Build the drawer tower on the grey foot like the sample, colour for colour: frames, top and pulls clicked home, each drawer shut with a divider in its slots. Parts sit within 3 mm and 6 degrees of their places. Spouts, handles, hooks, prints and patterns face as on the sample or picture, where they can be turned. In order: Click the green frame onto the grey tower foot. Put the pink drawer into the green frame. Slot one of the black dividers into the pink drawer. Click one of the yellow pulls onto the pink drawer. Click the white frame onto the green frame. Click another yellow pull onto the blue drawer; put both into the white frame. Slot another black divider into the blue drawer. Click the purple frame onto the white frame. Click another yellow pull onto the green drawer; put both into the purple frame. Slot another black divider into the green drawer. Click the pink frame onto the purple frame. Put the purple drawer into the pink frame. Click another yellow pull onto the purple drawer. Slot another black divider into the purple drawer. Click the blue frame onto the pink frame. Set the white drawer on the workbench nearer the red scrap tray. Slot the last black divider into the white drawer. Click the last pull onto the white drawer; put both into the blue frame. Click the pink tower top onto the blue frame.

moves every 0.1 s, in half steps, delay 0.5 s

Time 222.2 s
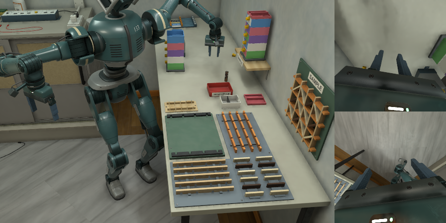C535 R379679500500600501414500551110e330650549 L574713700505598521403500524037e516632729

L596512575506510497500e561532471
L576510553506506497500e550534474
L551506531504504497500e535524480
L526506511
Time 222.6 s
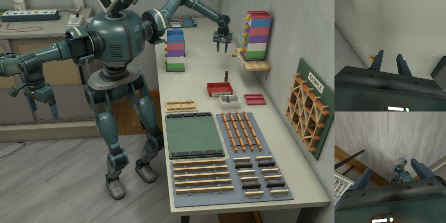C535 R379679500500600501414500551110e330650549 L589716719507597525405499530037e520634728

L511506501
hold
hold
hold
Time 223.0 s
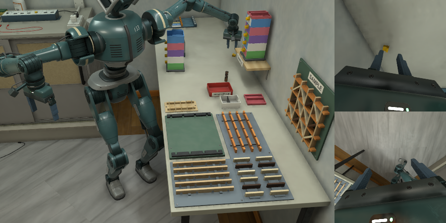C535 R379679500500600501414500551110e330650549 L608719736510595529407499536037e532642722

hold
L502510501
L503522504503502499500
L505534507
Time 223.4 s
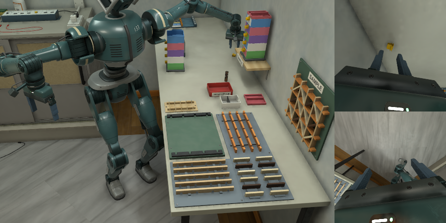C535 R379679500500600501414500551110e330650549 L610720737511595529407499537037e534643722

L505542512
L504546514
L505546512500502500500
L505536512
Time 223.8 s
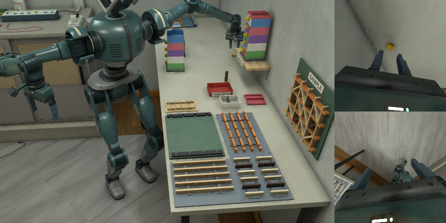C535 R379679500500600501414500551110e330650549 L610722737511595529407500537037e534643721

L504526509
L502516505
L501510503
hold
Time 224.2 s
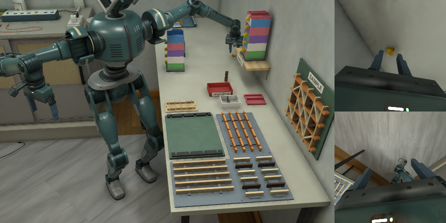C535 R379679500500600501414500551110e330650549 L611731740511595530407499538037e538646719

hold
hold
L500500500500500500479
hold
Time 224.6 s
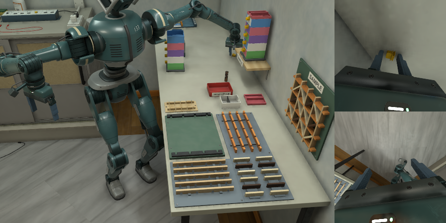C535 R379679500500600501414500551110e330650549 L612735741512595530408499538037e540648717

hold
hold
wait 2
L500500500500500500494
hold
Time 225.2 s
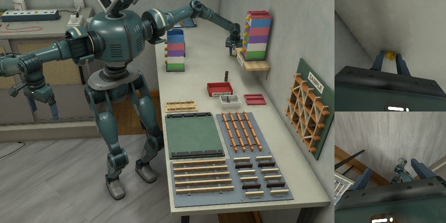C535 R379679500500600501414500551110e330650549 L612735741512595530408499538028e540648717

hold
L489492490
L475484478
L446478456497500501500
L423480432
L409482416496502503500e438458535
L404486407494502503500e445464527
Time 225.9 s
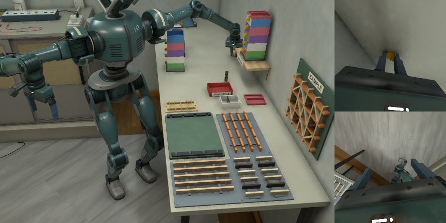C535 R379679500500600500414500551110e330650549 L612735741512595530408499538021e540648717

L405488402494502503500e450468521
L406488399494502503500e464472513
L413488395e476480508
L416488393495502504500e486488504
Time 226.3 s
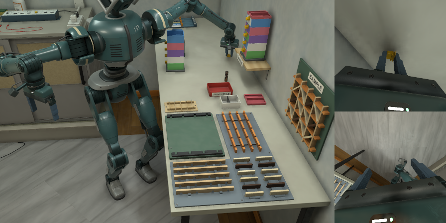C535 R379679500500600500414500551110e330650549 L600731731512595529408500539021e532641723

L423490389494502503500e501498498
L427490385494502503500e518506491
L432490380494502503500e532514487
L437490379495502504500e549524480
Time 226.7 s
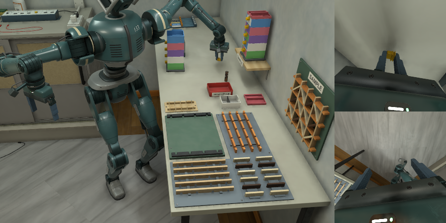C535 R379679500500600500414500551110e330650549 L581728710511596525409500540021e522634727

L444490378495502504500e566536469
L451490375494502503500e578542455
L458490374e587550442
L464492370496502503500
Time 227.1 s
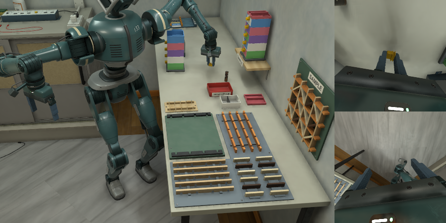C535 R379679500500600500414500551110e330650549 L563725684510597521409500542021e523634727

L472490368495502502500
L479490369494502503500
L484490367494502503500
L489490366495502502500
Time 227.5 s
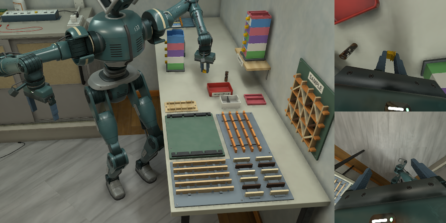C535 R379679500500600500414500551110e330650549 L554724662509598518410500543021e534640721

L497490365496502503500
L503490366495502502500
L509490367495502502500e521520378
L515490368495504502500
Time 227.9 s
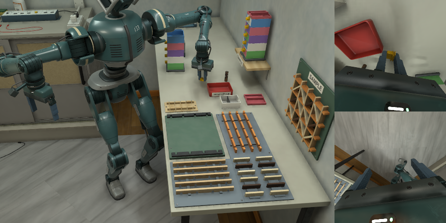C535 R379679500500600500414500551110e330650549 L548721631507599515410500544021e556655696

L522490369495504502500
L526492369
L530490374496502500500
L530492383494502499500
